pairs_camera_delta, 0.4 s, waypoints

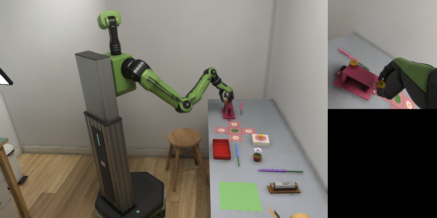R 413 -55 1764, 7 90 44, 97 4 -23, 18, tips 14 29 124, 24 62 126, 6 63 125, -10 43 56. Base. Camera 872, -6 -90 -43

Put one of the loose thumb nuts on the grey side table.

position x=-40 y=+57 z=-6 rotation rx=-0.2 ry=+4.0 rz=+2.1 grip=-15 thumb thumb_x=+1 thumb_y=+11 thumb_z=-3 index index_x=-1 index_y=-7 index_z=-2 middle middle_x=+1 middle_y=-3 middle_z=-1 ring ring_x=+0 ring_y=+0 ring_z=+0 | base forward=+0 left=+0 turn_left=+0.0
